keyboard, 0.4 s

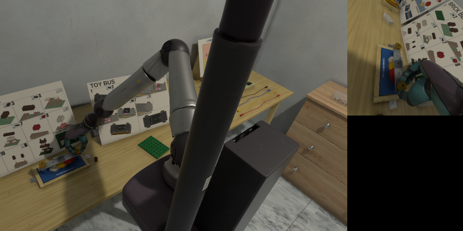R -299 788 704, 0 100 -1, -98 0 -18, 17, tips 15 30 124, 24 63 125, 6 62 125, -10 43 56, -22 42 51. Base. Camera 1621, 9 61 79, 99 -14 0

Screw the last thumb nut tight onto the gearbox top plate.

> r2 w1 q27 z17 thumb -2 -18 2 index 1 15 1 middle 0 16 1 ring 0 -1 3 little -1 -1 2
